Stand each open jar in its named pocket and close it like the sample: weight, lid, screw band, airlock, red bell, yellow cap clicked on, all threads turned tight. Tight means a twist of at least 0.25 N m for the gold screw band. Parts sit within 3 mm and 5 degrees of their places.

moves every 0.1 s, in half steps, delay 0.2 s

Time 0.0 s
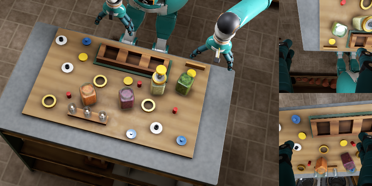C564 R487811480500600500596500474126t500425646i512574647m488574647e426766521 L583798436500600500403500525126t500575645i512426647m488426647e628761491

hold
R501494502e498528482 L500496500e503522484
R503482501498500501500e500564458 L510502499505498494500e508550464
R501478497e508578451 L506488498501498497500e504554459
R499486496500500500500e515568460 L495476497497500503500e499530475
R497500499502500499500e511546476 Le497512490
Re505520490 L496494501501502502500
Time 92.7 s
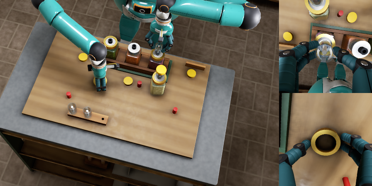C564 R473861444500600500514500401059t500461646i512538647m488538647e419787493 L535821464498598483401501515029t500523645i512478647m488477646e609765463

Rt500505500i500495500m500495500 L500452500t500505500i500495500m500495500
R500498500500498500500t500501500i500499500m500499500 L500440498
R500486502500494500500t500508499i500494499m500494499 L502450489m500498500e502480514
R505468503500484500500t500516496i500489497m500488497 L508470476502500500500
R512440508498464500500t500522494i500484496m500484496 L520486450504500499500
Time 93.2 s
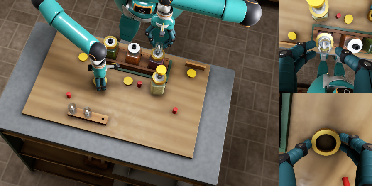C564 R473860444500600500516500401054t500464646i512534647m488535647e419787493 L535809463498598483401500515039t500529645i512472647m488472646e610761465

R519416513498442500500i500485497 L529496424506500499500
R525402516500424500500i500484497m500483497 L536502402508500499500
R528398520502412500500t500521495e517456503 L540506392510500498500
R530402521502408500500e519456503 L543518387510500498500
R530412521500406500500e520468499 L543534385508502499500
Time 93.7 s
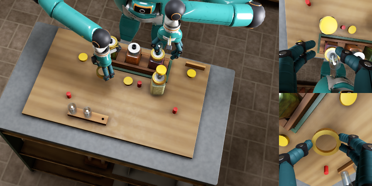C564 R478837448500600500567500426051t500466645i512533646m488534646e420778495 L543808442499599490401500515040t500529645i512472647m488472646e614766465

R530438519500404500500e515486495 L541556387508502499500
R530466521500406500500e517494491 L539574396508500499500
R530484521500406500500e514502489 L530582416506500499500
R530494521500406500500e512510488 L520584440504500499500
R528502521502406500500e512510488 L511588468
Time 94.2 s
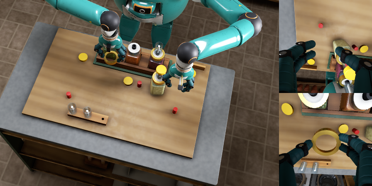C564 R487822453500600499600500505051t500466645i512533646m488534647e424773494 L554823414499600499401500516040t500529645i512472647m488472646e613776459

R528500521502406500500 L504584489
R530500523500406500500 L500578500
R530502521500406500500 L498568502
R530500521500406500500e518510487 L498548500
R530500521500406500500e518508487 L498530500e504506497
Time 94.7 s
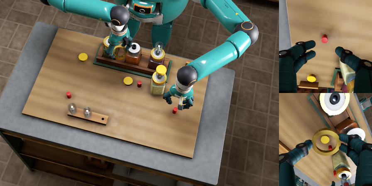C564 R494823459499600500560500580051t500466645i512533646m488534647e428777490 L556845410500600500401500516040t500529645i512472647m488472646e613785457

R530500521500406500500e518510487 L500514502
R530498521500406498500e518510487
R528502521500406500500e518512487
R528500521500406500500e524514486
R530500521500408500500e524514486
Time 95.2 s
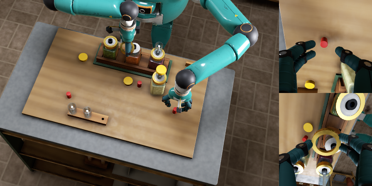C564 R503823465499600500475500597051t500466645i512533646m488534647e433780486 L555849410500600499401500516040t500529645i512472647m488472646e613786457

R528500520500414498500e520512488
R521500517500434498500
R514502510500454500500
R507506505500476500500
R502510502500492500500
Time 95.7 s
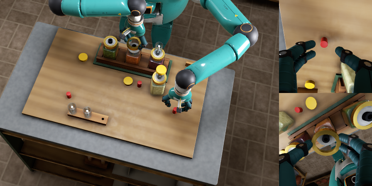C564 R509823469500600499419500559051t500466645i512533646m488534647e438783483 L555849410500600499401500516040t500529645i512472647m488472646e613786457

R500516500
R500520500
hold
R500504500
hold
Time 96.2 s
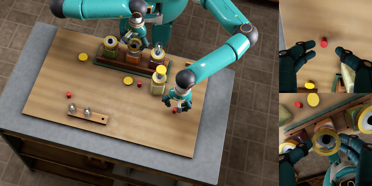C564 R509827470500600499417500556051t500466645i512533646m488534647e438785483 L555849410500600499401500516040t500529645i512472647m488472646e613786457

hold
R498504498498500498500 L502508500t500495500i500505500m500505500
R498510498497500496500 L502516500
R498510498 L502524500t500495500i500505500
R498510500 L500528500t500496500i500505500m500504500
R500512500 L500524500t500496499i500504499
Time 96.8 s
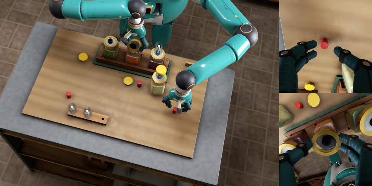C564 R509828469501600498417502556051t500466645i512533646m488534647e437787483 L556852410500600499401500516031t500524645i512476647m488476646e614787457

R500512500 L500516500t500498500i500502500
R500510500 L500508500t500494498i500504499m500504499
R500508500500504500500 Lt500501500i500499500m500499500
R500504500500522500500 Lt500501500i500500501m500501500
R500502500500546500500e498490502 Li500499501
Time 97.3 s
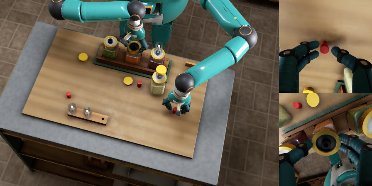C564 R509831469501600498418502557051t500466645i512533646m488534647e436788483 L556856410500600499401500516022t500519644i512481646m488480646e614788456

R498502500500576500500 Lt500501501
R498502500502598500500 L500500500
R498502500502608502500e503480504
R500502500500610502500
R500502500500610502500e501474506
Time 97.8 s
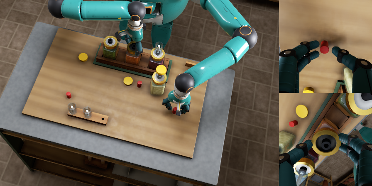C564 R509831469500600498477501597051t500466645i512533646m488534647e436785484 L556856410500600499401500516025t500522645i512480647m488480646e614789456

R498502500500610500500
R498502500500612500500
R498502500500612500500
R500502500500610502500e505476507
R500502502502610502500
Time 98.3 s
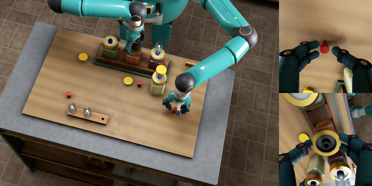C564 R509831470498600499571502570051t500466645i512533646m488534647e437779485 L556856410500600499401500516025t500522645i512480647m488480646e614789456

R500502500502610500500
R500502500500610500500e501478508
R500502500500610502500
R500504500500610502500
R500504500500610500500e500476510
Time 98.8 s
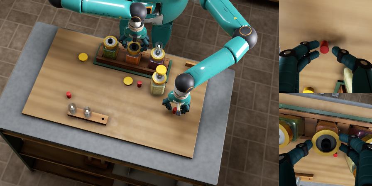C564 R509831470498600501597502475051t500466645i512533646m488534647e437773487 L556856410500600499401500516025t500522645i512480647m488480646e614789456

R498504500500610500500
R500504500502610502500
R500504500502610502500e504474511
R500504500502610502500
R498504500500610502500
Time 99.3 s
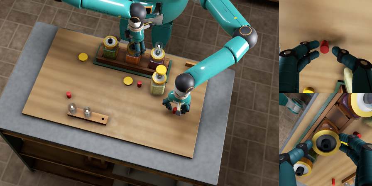C564 R509832470500600502529502404051t500466645i512533646m488534647e438766490 L556856410500600499401500516025t500522645i512480647m488480646e614789456

R498504500500612502500e504472513
R498504500502612500500
R498504498502610500500e507470515
R498504500502606500500
R500504500500586502500
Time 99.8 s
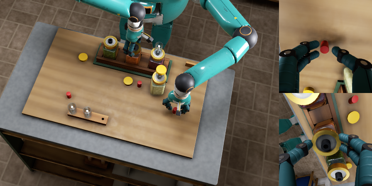C564 R509832470502600501433502426051t500466645i512533646m488534647e439759494 L556856410500600499401500516025t500522645i512480647m488480646e614788456

R498504500500562502500
R498504500500534500500
hold
hold
hold
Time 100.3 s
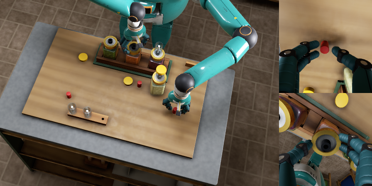C564 R509832469502600499406502467051t500466645i512533646m488534647e441755496 L556856410500600499401500516025t500522645i512480647m488480646e614788456

R500502500t500511498i500492499m500492499
Rt500499500i500499500m500499500
Rt500498500i500502500m500501500
R498502500500496500500t500498500i500503500m500503500
R500500502500476500500t500498500i500504500m500504500
R500500502500452500500t500494500i500507500m500508500e497510494
R500500502500422500500t500494500i500507500m500506500
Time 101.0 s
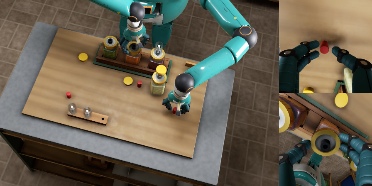C564 R509832469502600500407502464056t500462646i512535646m488535647e440755495 L556856410500600499401500516025t500522645i512480647m488480646e614788456

R500500502500400500500t500496500i500505500
R498498500498390500500e492526487
R498500500498388500500
R500500500498388500500
R500500500498390500500e496524489
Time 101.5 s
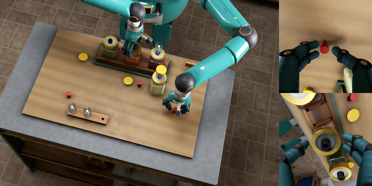C564 R509832470501600500464500407068t500457646i512541646m488542647e438762492 L556856410500600499401500516025t500522645i512480647m488480646e614788456

R500500500498390498500
R498500502500388498500
R498500500500388500500e494524491
R500500498500388500500
R502500498500388500500
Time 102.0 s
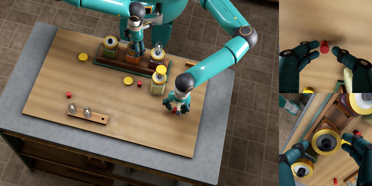C564 R509832470501600500562499421068t500457646i512542646m488542647e436769489 L556856410500600499401500516025t500522645i512480647m488480646e614788456

R500500498500388500500e496526490
R500500500500390498500
R500500500500390498500e501522492
R502500500500388500500
R502500498498388500500e503518491
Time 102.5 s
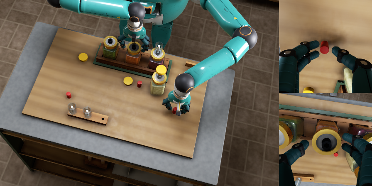C564 R509832470501600501599499514068t500457646i512542646m488542647e436776486 L556856410500600499401500516025t500522645i512480647m488480646e614788456

R502502498500388500500
R502500500500388498500
R500500500500388498500e499522494
R500500500498390500500
R502500500498388500500e505512495
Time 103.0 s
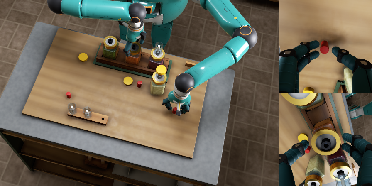C564 R509832469500600501538499593068t500457646i512542646m488542647e436782484 L556856410500600499401500516025t500522645i512480647m488480646e614788456

R502500500500392500500
R500500500500412500500
R500500502500436498500
R500500502500466500500
R500500500500488500500
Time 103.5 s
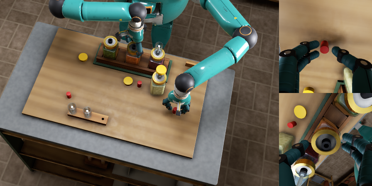C564 R509832469499600500449500586068t500457646i512542646m488542647e437787483 L556856410500600499401500516025t500522645i512480647m488480646e614788456

hold
hold
R502502500t500504500i500496500m500496500
R502502498t500505500i500495500m500495500
Rt500505500i500495500
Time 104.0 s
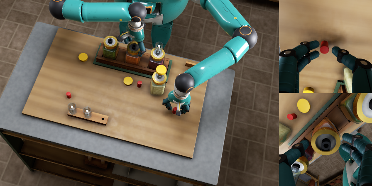C564 R509832469500600500441500580067t500457646i512541646m488541647e437787483 L556856410500600499401500516025t500522645i512480647m488480646e614789456

Rt500505500i500495500m500495500
Rt500505500i500495500m500495500
Rt500505500i500495500m500495500
Rt500505500i500501500m500501500
R500500500500504500500t500504499i500497499m500497499
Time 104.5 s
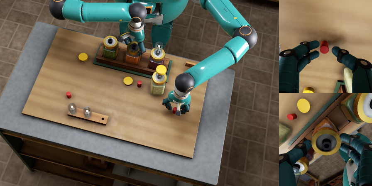C564 R509832469499600500441500581054t500464646i512535647m488536647e437787483 L556856410500600499401500516025t500522645i512480647m488480646e614789456

R500500500500522500500t500511498i500491499m500491499
R500500500500546500500t500518495i500484497m500484497
R500500500500572500500t500519495i500483497m500483497e497484505
R500500498500594502500t500520495i500483497m500483497
R498500498500604502500
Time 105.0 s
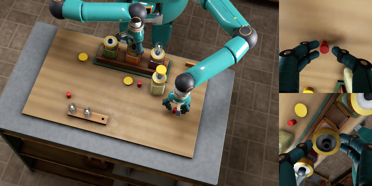C564 R509832469500600500469500595051t500467645i512535646m488535646e437785483 L556856410500600499401500516025t500522645i512480647m488480646e614789456

R498500500500606500500e495480507
R498500500500604500500
R500500500500604500500
R500500500502606500500e497478507
R498500500502606500500
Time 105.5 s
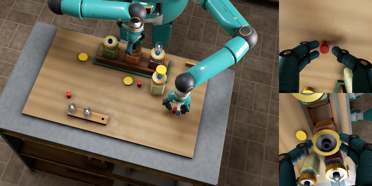C564 R509832469500600500561500579051t500467645i512534646m488534646e436781485 L556856410500600499401500516025t500522645i512480647m488480646e614789456

R500502500500606502500
R500502500500604502500e501476508
R500500500500604500500
R498502500500606500500
R500502500502606502500
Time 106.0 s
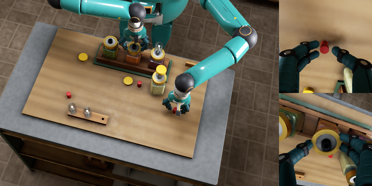C564 R509832470501600500600500493051t500467645i512534646m488534647e436774487 L556856410500600499401500516025t500522645i512480647m488480646e614789456

R500502500502606502500e502474510
R500502500500604502500
R500502500500604502500
R500502500500606500500e506476509
R500502500500606500500
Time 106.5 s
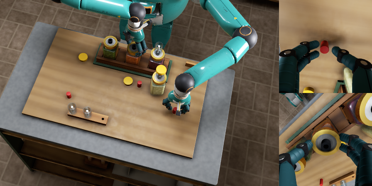C564 R509832470500600500550500413051t500467645i512534646m488534646e437768489 L556856410500600499401500516025t500522645i512480647m488480646e614789456

R500502500502606502500
R500502500502606502500e508474511
R500502498500606500500
R500502498500600500500e510472512
R500502500502582500500
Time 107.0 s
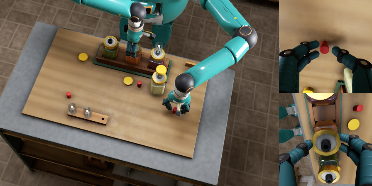C564 R509832470500600499455499411051t500466645i512534646m488534646e439761492 L556856410500600499401500516025t500522645i512480647m488480646e614789456

R500502498502562500500
R500502498500536500500
hold
R501500496
hold
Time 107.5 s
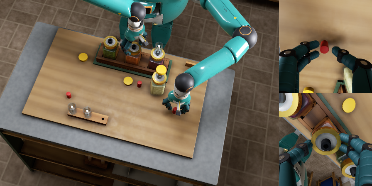C564 R509833470500600499420500440050t500466645i512534647m488533647e440758494 L556856410500600499401500516025t500522645i512480647m488480646e614789456

Rt500516496i500487498m500489498 Lt500496500i500505500m500503501
Rt500505499i500496499m500496499 L500504500t500495500i500506500m500504501
R501498496t500499500i500501500m500501500 L500506500t500495500m500504500
Rt500498500i500502500m500502500 Lt500495500i500506500m500506500
R501496496t500497500i500503500m500503500 Lt500495500i500506500m500506500
R502484498t500497500i500504500m500504500 Lt500495500i500506500
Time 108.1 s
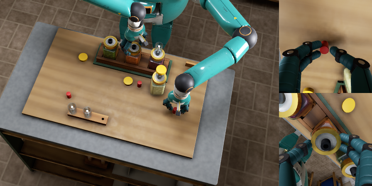C564 R509833470500600499420500440054t500464646i512536647m488535647e440758494 L556856410500600499401500516015t500516645i512485647m488484647e614789456

R500470498t500493500i500506500m500508500 Lt500500499i500501499
R497456492t500494500m500506500 Lt500496498i500504498m500503498
R489452484t500496500m500504500 L500498500
R473468460500498500500t500499500e489496508 L500488502t500495499
R456488437500496500500 L503474508i500504499m500502499
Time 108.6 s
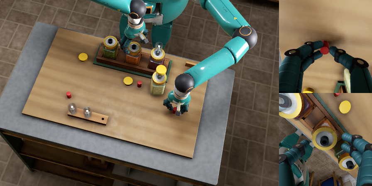C564 R508824468500600499419500441067t500457646i512541647m488542647e439755496 L556856410500600499401500516011t500515645i512488647m488487647e614789456

R441498415498496500500 L511450529
R432500402498496498500 L517428552
R429504397498496498500e486530488 L520412578
R427508397498496500500e495530485 L517406599502498500500
R429520397496494501500e504536477 L506404605
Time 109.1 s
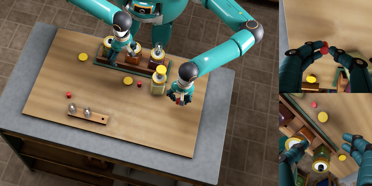C564 R492823445502600499421500438068t500457646i512542647m488542647e434762494 L559841421500600499401500516010t500515646i512488647m488487646e621782462

R429536395496494499500e509544472 L490404603502496500500
R429552395496496499500e515556467 L470406597
R429558397496496501500e526560465 L455408591502498498500
R437554407496496501500e537558465 L443418579502498498500
R447546420496496501500e545558468 L435430568502498500500
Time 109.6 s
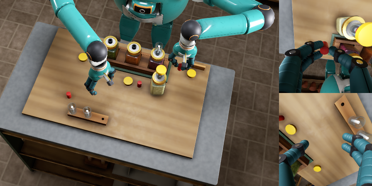C564 R472833417502600497424500435068t500457646i512542647m488542647e438775486 L554816448500600499401500513010t500515646i512488647m488487646e625770469

R459538438496496501500e546550472 L429450559
R472526454e547536480 L429470549502498500500
R485514472 L443492534
L465510520
L485514509
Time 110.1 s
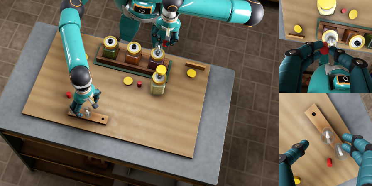C564 R462841403503600496426500433068t500457646i512542647m488542647e450787479 L537804462500600499401501511010t500515646i512488647m488487646e609761465

hold
L500502500500500502500
hold
Rt500501500i500499500m500499500
R500508500t500509500i500491500m500491500 L500500500498500502500
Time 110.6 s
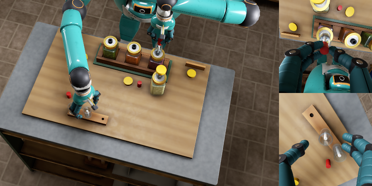C564 R462842403503600496426499433068t500457646i512542647m488542647e450787479 L535806464500600499401500511010t500515646i512488647m488487646e608762464

R500518500t500512500i500488500m500488500 L500504500497500505500
R502530502t500508500i500493500m500493500 L500506500495500505500
R502538500t500504499 L500506500493500505500
R500536500t500504500i500496500m500496500 L500510500495500505500
R500528500i500497500m500497500 L500516502
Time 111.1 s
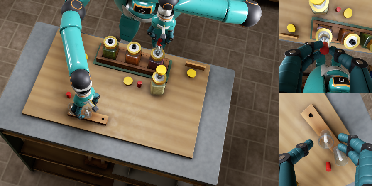C564 R462847403502600496426499433049t500467646i512533647m488533647e449789479 L534807463496600495401497511010t500515646i512488647m488487646e610762465

R500516500t500503500 L500520500
Ri500498500m500498500 L500520500e502500502
L502516500
L504510499
L502506500
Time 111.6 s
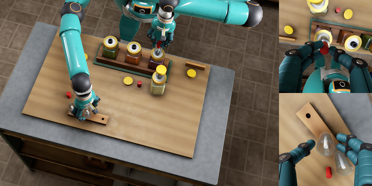C564 R462851403503600496426499433042t500470645i512530647m488529647e448791479 L535812464495600495401496512010t500515646i512488647m488487646e611763465

hold
hold
Ri500499500m500499500 Lt500495498m500502500
R500502500t500505500i500495500m500495500 Lt500498499i500502499m500501500
R500504500 L500498500t500501500i500499500m500500499
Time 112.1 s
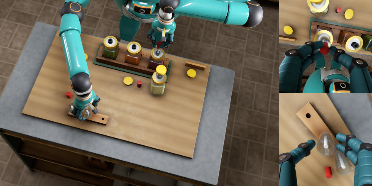C564 R462851403503600496426499433042t500470645i512529647m488529647e448791479 L535812463495600495401496511010t500515646i512488647m488487647e612764465

Ri500495500m500495500 Lt500502500i500498500m500499499
Rt500504500i500495500m500495500 Lt500503500i500497500m500497500
Rt500504500i500495500m500495500 Lt500504500i500496500m500495500
Rt500504500i500495500m500495500 L502498500t500508500i500490500m500491501
Rt500499500i500495500m500499500 L506488499t500515499i500484499m500484500
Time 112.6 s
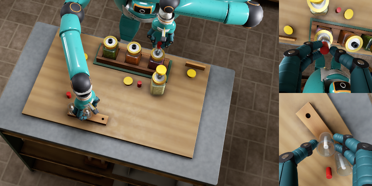C564 R462852403503600496426499433029t500477645i512522647m488522647e448792479 L535812463495600495401496511016t500518646i512485647m488484646e612764465

R500498500t500501500i500499500m500499500 L514478498t500514499i500484499m500485500
R500488500t500506498i500496498m500495498 L537482493500502498500
R500474502500498500500t500512497i500494498m500492498 L567496488502504498500t500504500i500495500m500495500
R503450504500496500500t500511497 L599516485504506497500
R508428509502492500500m500492498 L619534481505508495500
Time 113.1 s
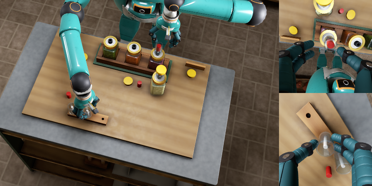C564 R462849403503600496426499433026t500478645i512520646m488521647e448790479 L543809462496600495401496513048t500533645i512468646m488468647e619765468

R519412527500478500500i500493498e487444517 L624556480505510495500e598540570
R531410547500460500500t500508497e466430526 L615576482505510495500
R545408569500442500500t500509497i500492497m500491497 L585586489
R557412583502430500500t500510496i500491497m500490497 L556590492502504498500
R561426591502424500500t500512496m500489497 L528590497
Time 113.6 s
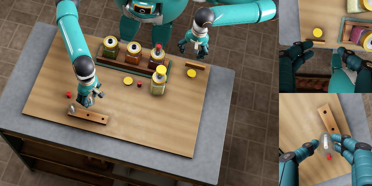C564 R469827412504600496449499414025t500479645i512520647m488521647e442775484 L573826458499600500402499520049t500533645i512468647m488468647e642776485

R563448595502420500500i500491497e471460529 L508590501
R563470595502418500500e476472525 L500584500
R565488594502418500500e484484515 L498576500
R565500594504420499500e488494510 L498556502
R565500594502420500500e497494505 L500534500
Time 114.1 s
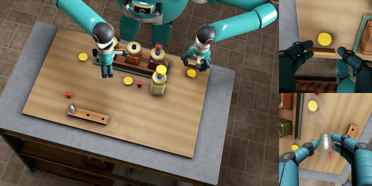C564 R486814437504600499520499402024t500479645i512519646m488521647e434765492 L576849457500600500402500521049t500533645i512468647m488468647e645781486

R565500594502420500500e500496502 L500516500
R565500592502420500500e510498496
R558502585502428500500e515498493
R549502573502438500500e517498493
R535500551502456500500
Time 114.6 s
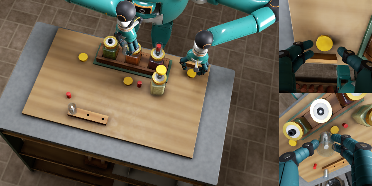C564 R503814462502600502581500441024t500479645i512519646m488520647e435764492 L576854457500600500402500521049t500533645i512468647m488468647e644782485

R522502531502472500500
R511502514
hold
hold
hold
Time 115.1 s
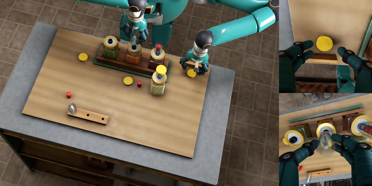C564 R509815470501600504592500461024t500479645i512519646m488520647e437764491 L576854457500600500402500521049t500533645i512468647m488468647e644782485

R500504500498500498500 L500508500
R502508502496500499500 L500518498
R502510502496500499500 L500524498
R500510500 L500526500
R498512500 L500524500
R500516500 L500518500
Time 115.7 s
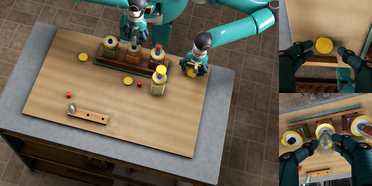C564 R509816470502600501592498461024t500479645i512519646m488520647e436764491 L576858457500600500402500521049t500533645i512468647m488468647e644783484

R500518500
R500518500
R500514500
R500510500
hold
